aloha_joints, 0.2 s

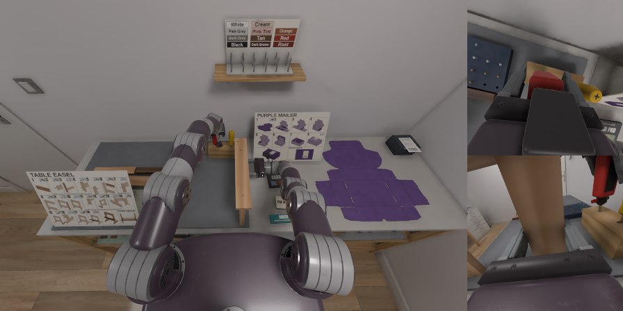R joints 11 114 9 13 -97 -97 -136, 532 -53 120, 1 100 0, 100 -1 0, 70. L joints -12 77 6 39 -17 31 30, 722 82 177, 48 5 -88, 9 -100 -1, 72. Torso joints 848. Base. Head -1 53. Camera 20 -3 915, 60 -1 -80, -2 -100 0
[-0.210, 1.348, 0.107, 0.676, -0.295, 0.544, 0.521, 0.77, 0.183, 1.984, 0.158, 0.221, -1.698, -1.689, -2.374, 0.74, 0.848, 0.000, 0.000, 0.000, -0.022, 0.925]

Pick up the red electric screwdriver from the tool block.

[-0.210, 1.349, 0.107, 0.676, -0.294, 0.544, 0.519, 0.34, 0.183, 1.982, 0.160, 0.222, -1.697, -1.691, -2.372, 0.63, 0.848, 0.000, 0.000, 0.000, -0.022, 0.925]
